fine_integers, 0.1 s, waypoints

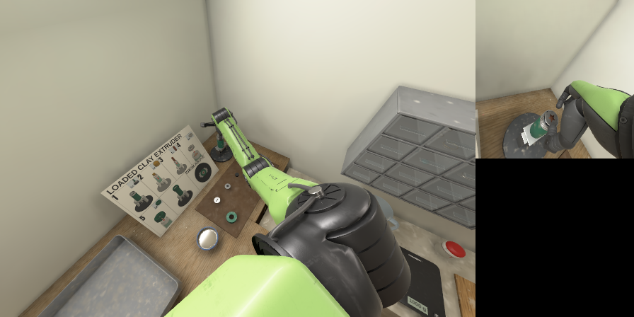R 670 -368 155, 3 2 -100, 83 -55 1, 23, tips 17 20 107, 17 73 108, 7 44 69, -10 41 61. Base. Head -38 52. Camera 110 -47 754, 49 -38 -78, -62 -79 0
66993,-36812,15535,-27648,-14836,-498,2299,1674,2042,10702,1704,7312,10827,654,4369,6941,-1016,4114,6119,0,0,0,-6662,9001

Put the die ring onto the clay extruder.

66855,-36877,19691,-27818,-14513,-516,2323,1673,1996,10604,1707,7331,10826,653,4362,7457,-1015,4015,6574,-1,-1,5,-6587,8951
